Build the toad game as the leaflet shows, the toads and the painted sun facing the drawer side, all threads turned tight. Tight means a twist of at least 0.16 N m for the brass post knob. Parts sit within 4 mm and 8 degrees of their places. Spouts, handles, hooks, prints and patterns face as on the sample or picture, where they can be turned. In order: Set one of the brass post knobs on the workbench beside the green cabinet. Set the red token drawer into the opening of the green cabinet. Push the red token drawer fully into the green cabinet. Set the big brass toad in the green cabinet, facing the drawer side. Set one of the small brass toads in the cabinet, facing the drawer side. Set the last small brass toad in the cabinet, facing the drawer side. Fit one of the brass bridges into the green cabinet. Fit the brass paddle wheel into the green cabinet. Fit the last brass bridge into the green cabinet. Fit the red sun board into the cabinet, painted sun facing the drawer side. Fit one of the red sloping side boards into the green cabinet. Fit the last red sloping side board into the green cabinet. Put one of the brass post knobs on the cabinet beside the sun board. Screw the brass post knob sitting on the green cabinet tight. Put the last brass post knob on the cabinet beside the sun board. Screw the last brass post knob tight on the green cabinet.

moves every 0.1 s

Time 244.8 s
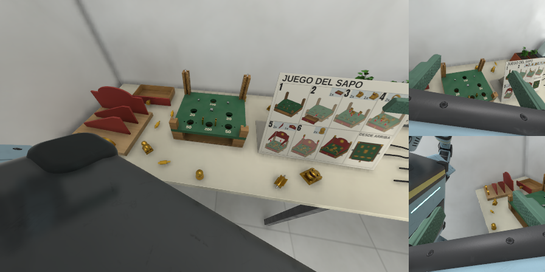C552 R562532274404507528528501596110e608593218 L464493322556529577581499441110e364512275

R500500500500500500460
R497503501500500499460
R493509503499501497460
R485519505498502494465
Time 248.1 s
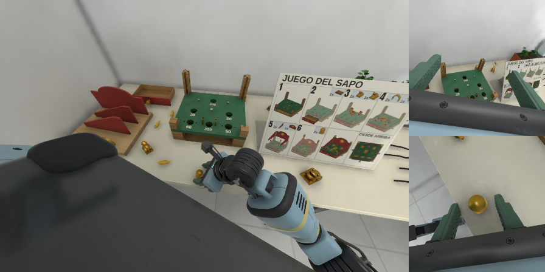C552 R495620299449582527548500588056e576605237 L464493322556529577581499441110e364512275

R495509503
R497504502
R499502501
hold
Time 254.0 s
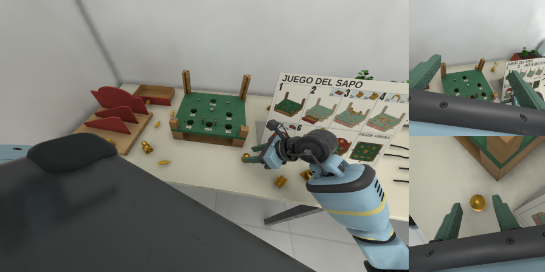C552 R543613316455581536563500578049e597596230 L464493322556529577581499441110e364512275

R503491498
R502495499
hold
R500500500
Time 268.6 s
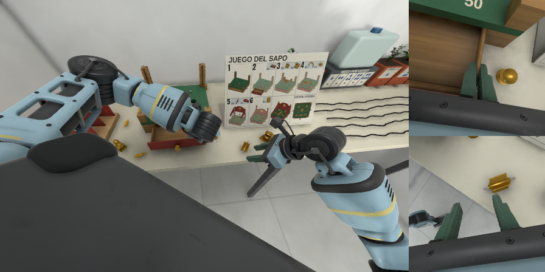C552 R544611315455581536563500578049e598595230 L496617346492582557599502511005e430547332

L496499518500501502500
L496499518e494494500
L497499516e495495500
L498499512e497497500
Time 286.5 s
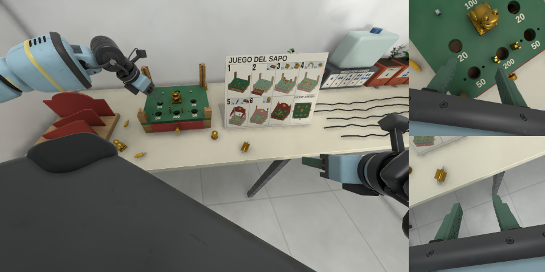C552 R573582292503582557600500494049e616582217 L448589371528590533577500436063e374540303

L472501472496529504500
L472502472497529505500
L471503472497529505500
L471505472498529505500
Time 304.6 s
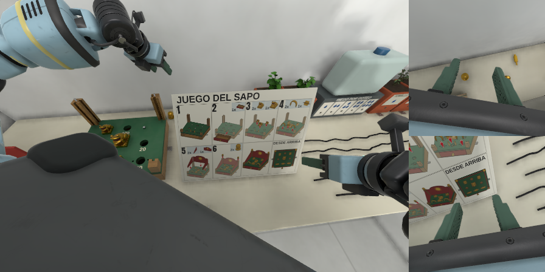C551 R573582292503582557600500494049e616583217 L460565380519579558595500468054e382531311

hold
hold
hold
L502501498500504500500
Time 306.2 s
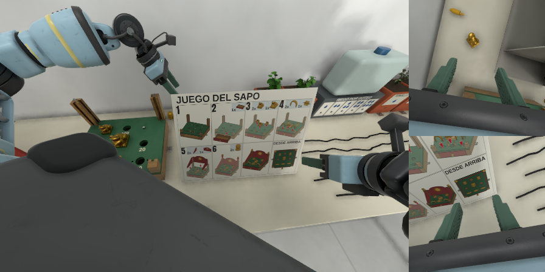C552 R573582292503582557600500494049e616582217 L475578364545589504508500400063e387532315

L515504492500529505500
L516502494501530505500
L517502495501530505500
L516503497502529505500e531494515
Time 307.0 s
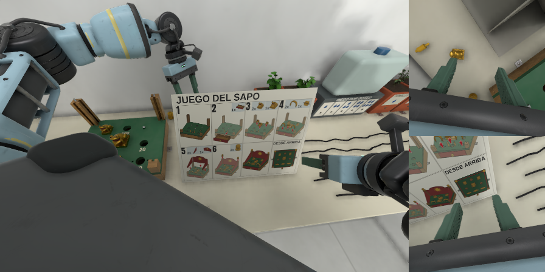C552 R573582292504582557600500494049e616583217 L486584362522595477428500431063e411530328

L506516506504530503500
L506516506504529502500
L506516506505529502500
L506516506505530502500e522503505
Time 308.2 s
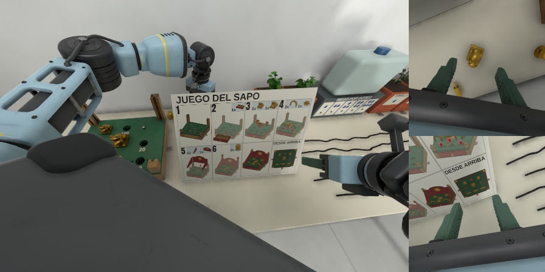C552 R573582292503582557600500494049e616582217 L494605371495599491414500550063e434537333

L503517503502513498500
L501514501501507499500
L500509500
hold
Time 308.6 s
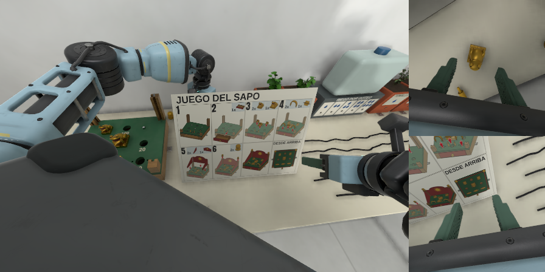C552 R573582292503582557600500494049e616582217 L495610371495600493419500558063e435540333

hold
hold
hold
L500500499
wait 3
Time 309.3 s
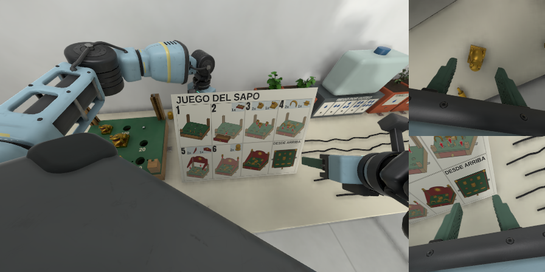C552 R573582292503582557600500494049e616582217 L495610371495600493418500558063e435540333

L499505500
L499512499
L499520498501501501500
L499526498
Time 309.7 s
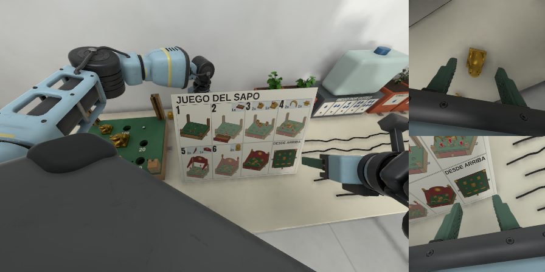C552 R573582292503582557600500494049e616582217 L495616371494600494419499559063e435543333

L499527498500501500500
L499524499
L499516499
L500509499
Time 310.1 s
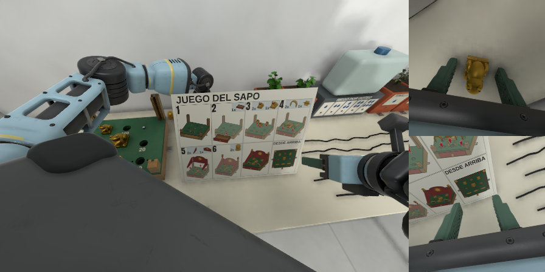C552 R573582292503582557600500494049e616582217 L494625370495600493419500559063e436548333

hold
L500501500
L500500500500500500460
L500500500500500500460
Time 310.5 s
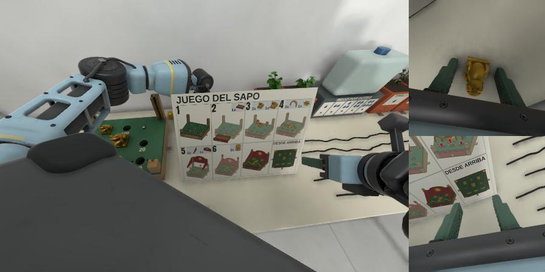C552 R573582292503582557600500494049e616582217 L494626370495600493419500559053e436548333

L500500500500500500460
L500500500500500500460
L500500500500500500468
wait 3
L500496500
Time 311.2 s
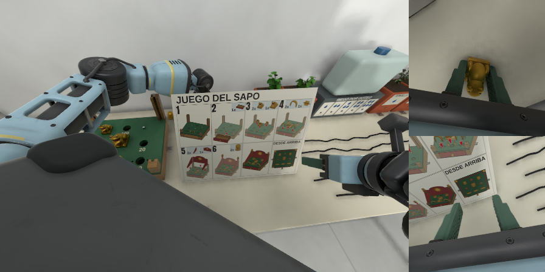C552 R573582292503582557600500494049e616582217 L494626370494600493419499559032e436548333

L500492500
L499484500500498500500
L498479499500495500500
L495474497500488500500
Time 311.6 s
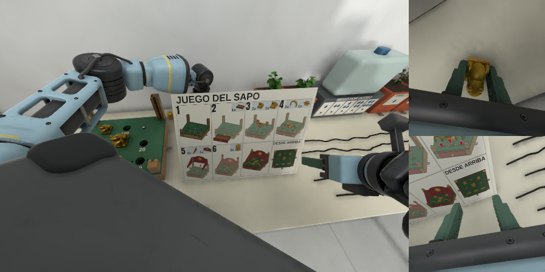C552 R573582292503582557600500494049e616582217 L494620370495600493417500556032e434545333

L491472496500481500500
L488471495500475500500e481481498
L487470494500472500500
L487470493500470500500
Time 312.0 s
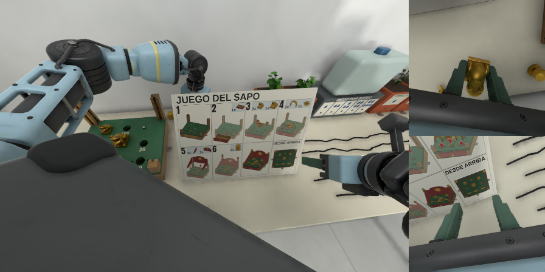C552 R573582292503582557600500494049e616582217 L489608368497600492403499524032e426538332

L487471493500469499500
L486471494500470499500
L486471494499470500500
L487471494499469500500
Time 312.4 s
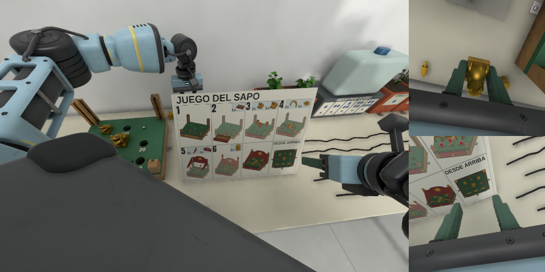C552 R573582292503582557600500494049e616583217 L483595365502600492402500479032e417533330

L487471494500469500500
L487471494500470500500
L487471494500470500500e483486491
L486471494500470500500
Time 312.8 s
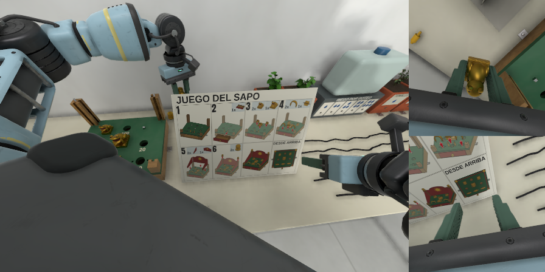C552 R573582292503582557600500494049e616583217 L478583362506600494422500438032e409528326

L486471494500469500500
L484474493499469500500
L481480492499470500500
L477487491500470500500
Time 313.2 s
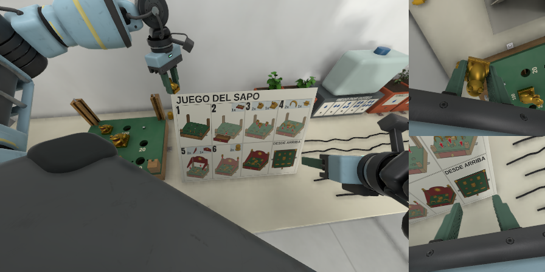C552 R573582292503582557600500494049e616583217 L470572359508600496458500409032e400525322

L474493490500470500500
L472497488500470500500e472504483
L471499488500470500500e472503481
L470500488500469500500
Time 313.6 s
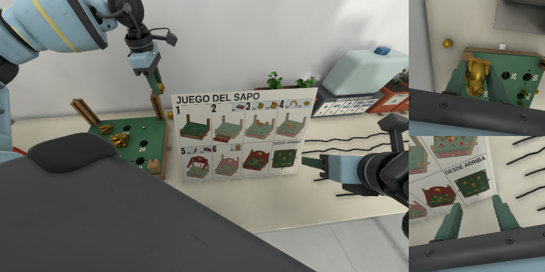C552 R573582292503582557600500494049e616583217 L458570355509600501502501400032e388526315

L470500488500469500500
L470500487500470500500
L470500487499470500500
L471501489499470500500
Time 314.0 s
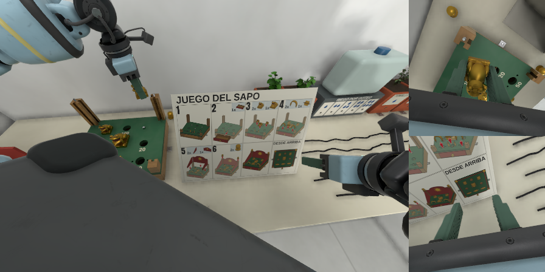C552 R573582292503582557600500494049e616582217 L445570349508600505546500411032e377532306

L475504490500470500500
L481512492500469500500
L488519495500469500500
L494526499500470500500
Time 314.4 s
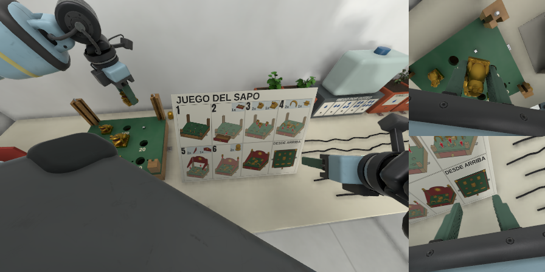C552 R573582292503582557600500494049e616582217 L437575346505600508581500441032e371537300

L498530500500470500500
L499532500500470500500
L499532500500470500500
L500531501500472500500
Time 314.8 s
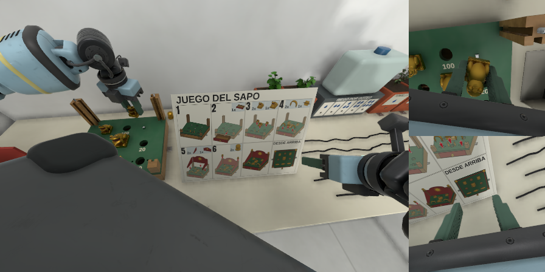C552 R573582292503582557600500494049e616582217 L436589346501600509599500483032e371539299

L500530500500476500500
L500528500500483500500
L500524500500490500500
L500516500500495500500
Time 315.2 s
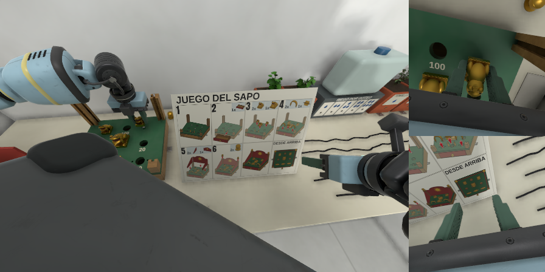C552 R573582292503582557600500494049e616582217 L436601346499600509600501510032e372541300

L500509500
hold
hold
hold
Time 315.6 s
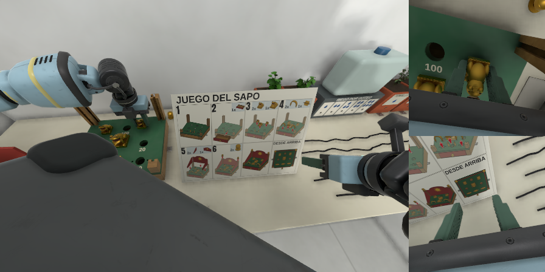C552 R573582292503582557600500494049e616582217 L436604346499600509599500511032e372541301

L500500499500500499500
L501501499
L501503499500501499500
L501504500
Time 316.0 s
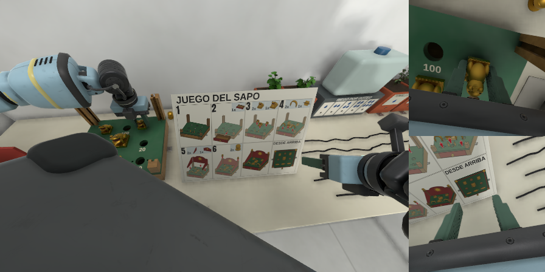C552 R573582292503582557600500494049e616582217 L436605346500600509599499510032e371541300

L500505500
L500505500
L500506500
L500506500
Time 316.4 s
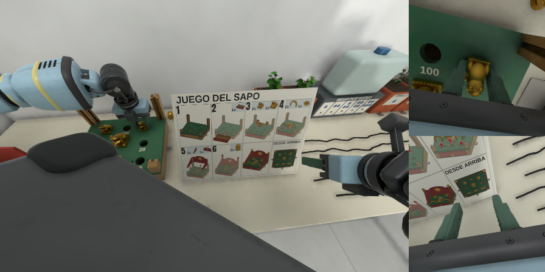C552 R573582292503582557600500494049e616582217 L436607346500600509599499510032e372541300

L500504500
hold
hold
L500500500500500500500
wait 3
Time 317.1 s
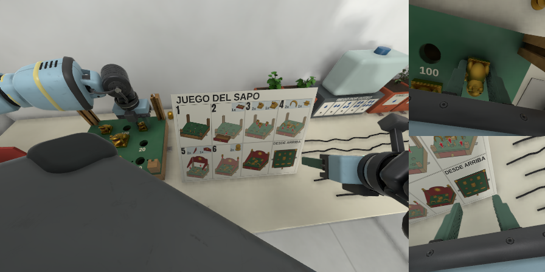C552 R573582292503582557600500494049e616582217 L436607346500600509599499510032e372541301

R500496500e502495501 L500500500500500500522
R500490500e505488503
R500483500e508480506 L500497500
R499477499e510474508 L500493499
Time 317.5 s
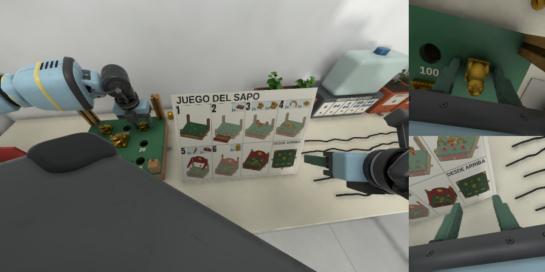C552 R573579292504582557600500494049e618578218 L436607346500600509599500510054e372541301

R499474499e510471509 L499485499
R500476500e509472507 L499477499
R500482500e507478504 L500469498
R500489500e504485501 L501465499
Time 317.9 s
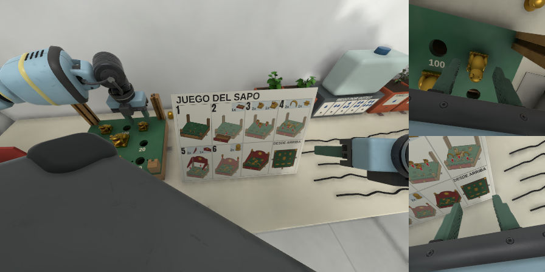C552 R573568292504582557600500494049e622566221 L436597345500600509599499510054e371540299

R500495500e502493500 L500467499
L500470500
L500479500
L500487500
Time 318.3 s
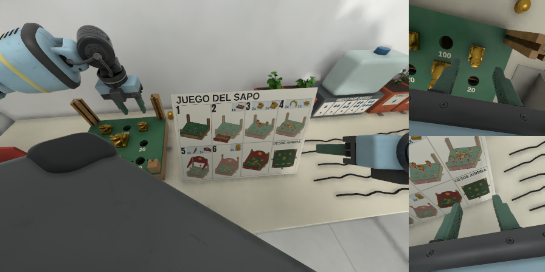C552 R573567292503582557600500494049e622564221 L436585345500600509599499510054e371539300

L500495500
L500498500
hold
hold
B500500501
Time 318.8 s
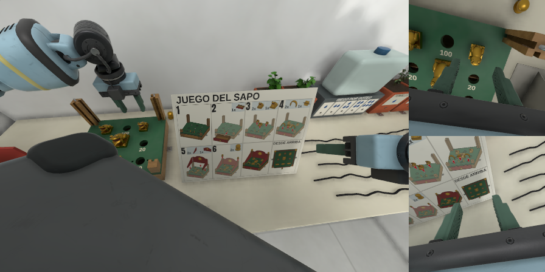C552 R573567292504582557600500494049e622565221 L436584345500600509599499510054e371539300

B499501507
B497503519
B494505532
B491506545
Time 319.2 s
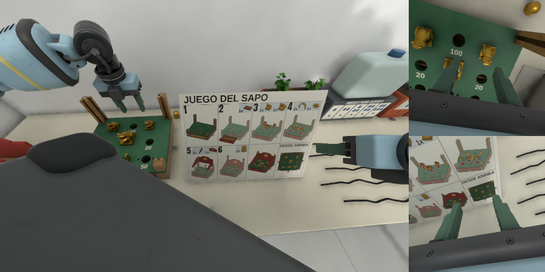C552 R573567292503582557600500494049e622565221 L436584345499600509599500510054e371538300

B489508555
B488509564
B487510570
B486510574
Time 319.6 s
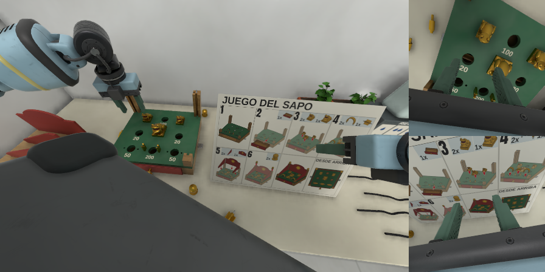C552 R573567292503582557600500494049e622565221 L436584345500600509599499510054e371539300

B485510575
B486510574
B487510570
B488509563
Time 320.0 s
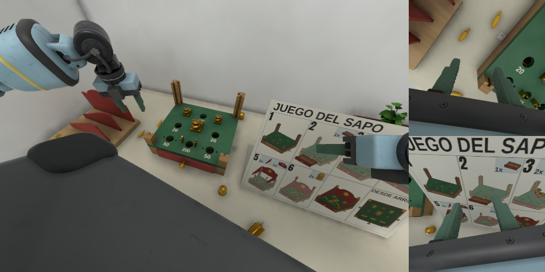C551 R573567292504582557600500494049e622565222 L436584345500600509599499510054e371539300

B490507554
B492506543
B494504531
B497502518
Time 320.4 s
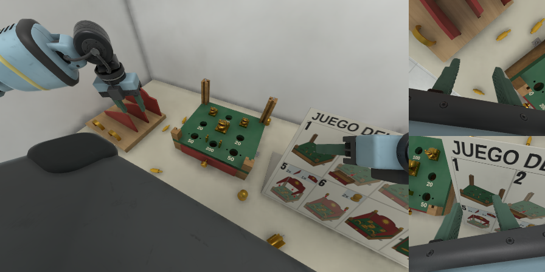C551 R573567292504582557600500494049e623565222 L436584345500600509599499510054e371539300

hold
hold
hold
hold
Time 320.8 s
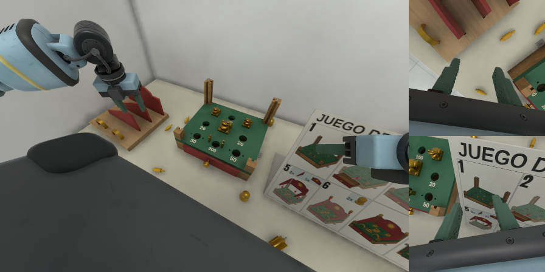C552 R573567292503582557600500494049e622565221 L436584345500600509599499510054e371538300

hold
L497502499502497500487
L493505499505492501500
L487509498508486502500
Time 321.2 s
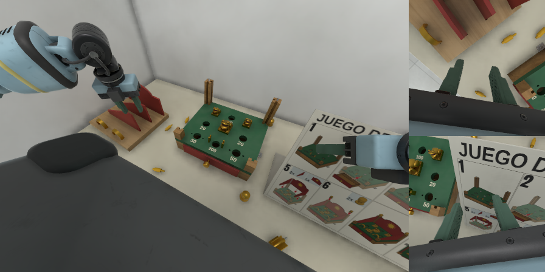C552 R573567292503582557600500494049e622565221 L435585345498599512599500516041e370539298

L481513497511480503500
L477516496513476505500
L475516495514475507500
L474516495514474508500
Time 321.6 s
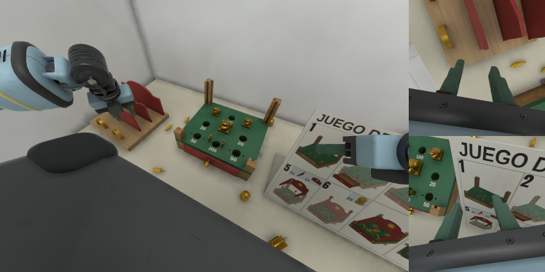C552 R573567292503582557600500494049e622565221 L425591343485595528588500547041e366543292

L474516495513474509500
L474516494511475510500
L475516494509477510500
L479517497507482508500
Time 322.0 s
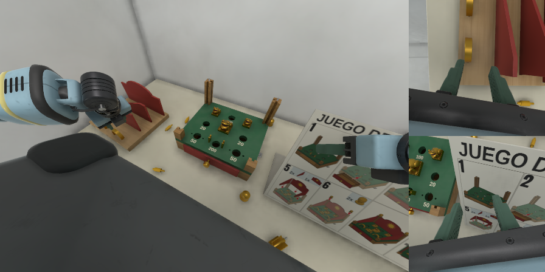C552 R573567292503582557600500494049e622565221 L414598341460586533565500576041e366543291

L483516500505488505500
L489512501502494503500
L494507501
L498503501
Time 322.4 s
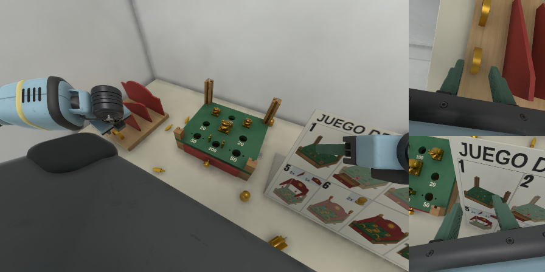C552 R573567292504582557600500494049e622565221 L409603341452582532556500583041e366544292

hold
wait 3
L501500501
hold
hold
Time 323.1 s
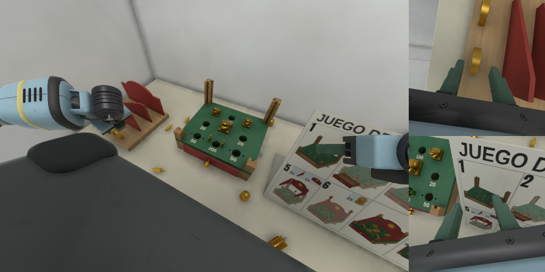C552 R573567292503582557600500494049e622565221 L409603341452582532556500583041e366544292

hold
L498504501
L496508503500499499500
L492513505
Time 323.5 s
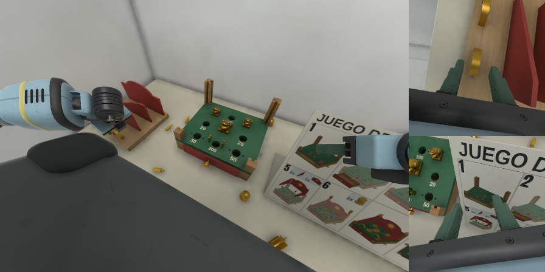C552 R573567292503582557600500494049e622565221 L408606342453582531555500584041e366544292

L490517506
L490518506
L491516505
L494511504
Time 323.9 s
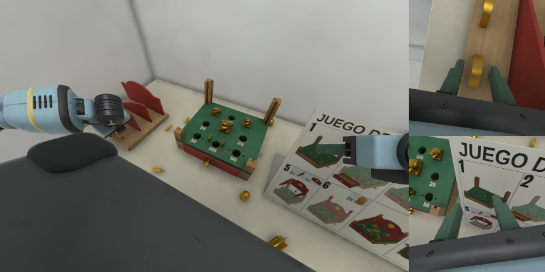C552 R573567292503582557600500494049e622565221 L403613344452582531555500584041e366544291

L497506502
L499502501
hold
L500500500500500500460
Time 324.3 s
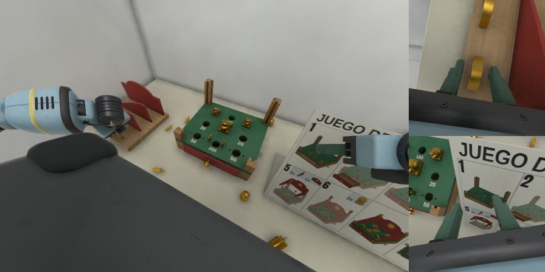C552 R573567292503582557600500494049e622565221 L403614345453582531555500584041e366544291

hold
hold
hold
hold
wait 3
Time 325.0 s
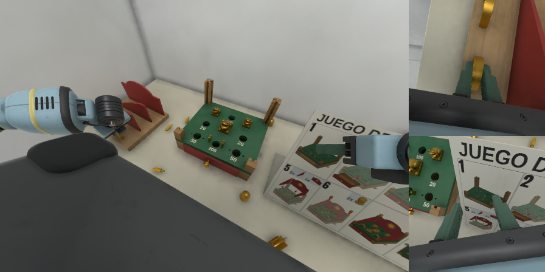C552 R573567292503582557600500494049e622565221 L403614345453582531555500584015e366544291

L500497500
L500492500
L500485501500501500500
L501477503500504500500
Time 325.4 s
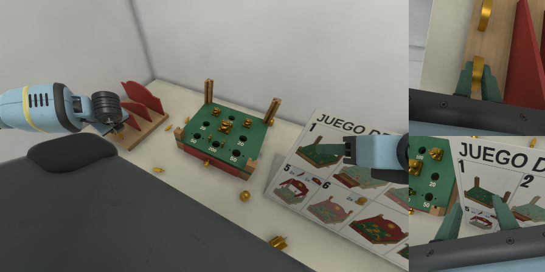C552 R573567292503582557600500494049e622565221 L403609345453582532556500583015e365544290

L502468508500510500500e494502487
L503461513501515500500e494504485
L505456518501521500500
L508454520500526500500
